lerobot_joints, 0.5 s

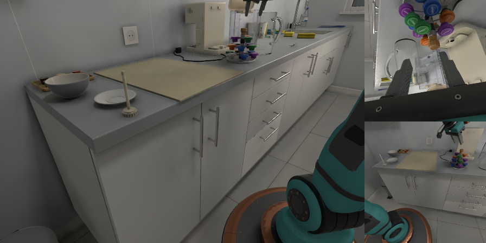R joints 43 -13 107 -15 46 23, 470 -443 1068, 34 -58 -74, 86 51 0, 45. Camera 109 511 1085, 55 -69 -47, -79 -61 -3
{"j1.pos": 43.3, "j2.pos": -13.4, "j3.pos": 107.5, "j4.pos": -15.2, "j5.pos": 45.9, "j6.pos": 23.0, "grip.pos": 41}

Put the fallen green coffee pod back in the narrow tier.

{"done": true}
